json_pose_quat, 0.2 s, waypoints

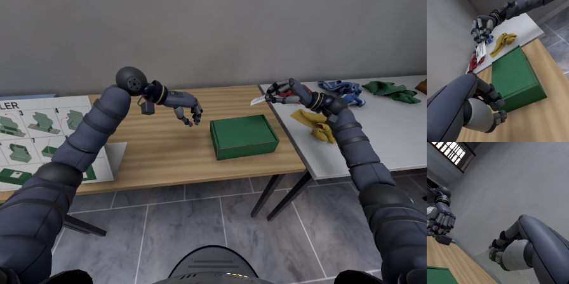R 623 -204 989, 22 87 -45, 24 40 89, 0, tips 16 40 125, 22 51 126, 4 52 124, -13 51 120, -27 49 109. L 545 73 937, 7 -19 -98, -35 92 -20, 5, tips 15 -37 124, 21 -57 125, 4 -57 125, -13 -58 121, -28 -60 109. Base. Head 0 49. Camera 128 0 1303, 66 0 -75, 0 -100 0
{"right": {"position": [0.623, -0.204, 0.989], "rotation": [0.028, 0.163, 0.835, 0.524], "gripper": 0.000, "thumb": [0.016, 0.040, 0.125], "index": [0.022, 0.051, 0.126], "middle": [0.004, 0.052, 0.124], "ring": [-0.013, 0.051, 0.120], "little": [-0.027, 0.049, 0.109]}, "left": {"position": [0.545, 0.073, 0.937], "rotation": [0.016, -0.179, 0.979, -0.100], "gripper": 0.005, "thumb": [0.015, -0.037, 0.124], "index": [0.021, -0.057, 0.125], "middle": [0.004, -0.057, 0.125], "ring": [-0.013, -0.058, 0.121], "little": [-0.028, -0.060, 0.109]}, "base": [0.000, 0.000, 0.000], "head": [0.001, 0.849]}

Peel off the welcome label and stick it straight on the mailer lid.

{"right": {"position": [0.604, -0.172, 0.983], "rotation": [-0.010, 0.097, 0.824, 0.559], "thumb": [0.017, 0.052, 0.121], "index": [0.020, 0.041, 0.122], "middle": [0.004, 0.051, 0.124], "ring": [-0.012, 0.049, 0.119]}, "left": {"position": [0.580, 0.041, 0.935], "rotation": [0.021, -0.175, 0.977, -0.118], "gripper": 0.000, "thumb": [0.015, -0.040, 0.123], "index": [0.021, -0.056, 0.125], "middle": [0.004, -0.056, 0.125], "ring": [-0.013, -0.058, 0.122]}}
